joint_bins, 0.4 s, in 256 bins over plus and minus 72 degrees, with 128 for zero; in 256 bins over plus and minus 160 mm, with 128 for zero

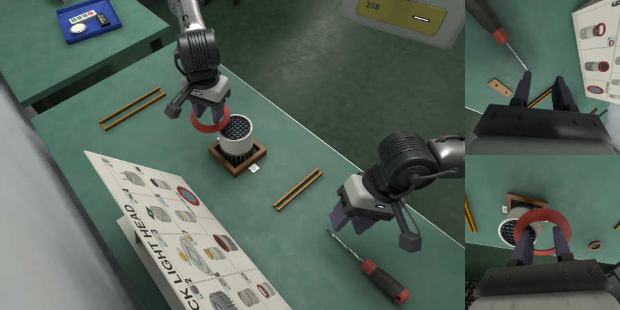R joints 86 44 -82 92 87 -96 -142, 575 -252 981, 1 0 -100, 16 -99 0, 37. L joints 88 34 -94 91 74 -64 -82, 634 129 940, 38 -18 -91, 52 -77 37, 38. Torso joints 279. Base. Camera 941 120 1537, -43 -37 -82, -57 82 -7

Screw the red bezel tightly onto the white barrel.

129 125 125 139 129 130 128 106 128 128 128 128 128 128 128 104 128 128 128 128
